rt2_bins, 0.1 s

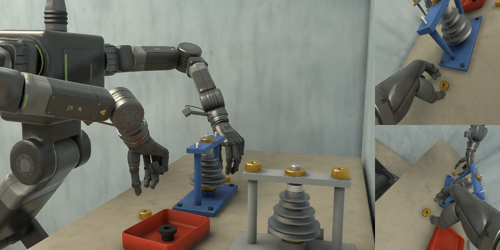R 358 -167 878, -1 0 -100, 6 100 0, 39, tips 14 20 125, 23 74 125, 7 74 125, -10 40 66, -22 39 60. L 461 179 844, 0 0 -100, -74 67 0, 39, tips 15 -20 125, 24 -74 125, 6 -74 125, -10 -40 66, -21 -39 60. Base. Camera 781 -1010 1168, -34 93 -15, 94 35 -1

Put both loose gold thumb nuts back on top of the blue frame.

0 128 128 121 127 128 137 150 128 128 128 128 128 128 128 128 128 128 128 128 128 128 128 128 128 128 128 128 128 152 128 128 128 128 128 128 128 128 128 128 128 128 128 128 128 128 128 128
